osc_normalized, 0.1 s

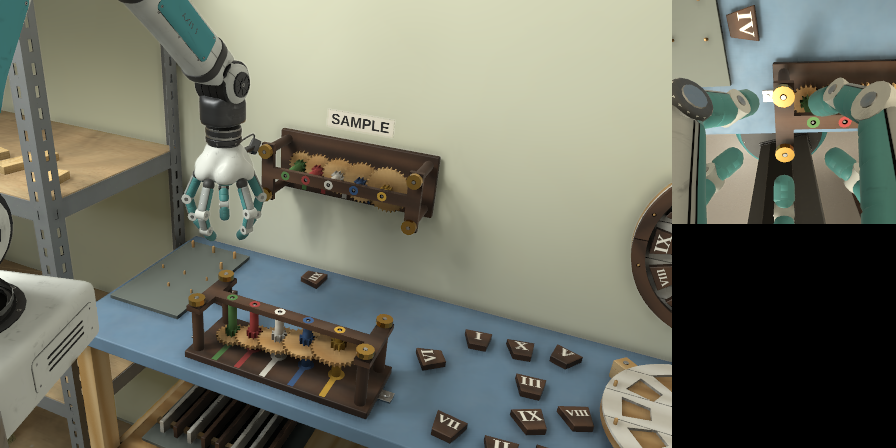R 508 -163 223, -1 0 -100, -94 -34 1, 69, tips 0 -43 146, 40 -13 146, 25 35 146, -25 35 147, -41 -13 147. Base. Camera -422 -462 688, 90 10 -43, 14 -99 6

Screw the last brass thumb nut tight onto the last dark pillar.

done
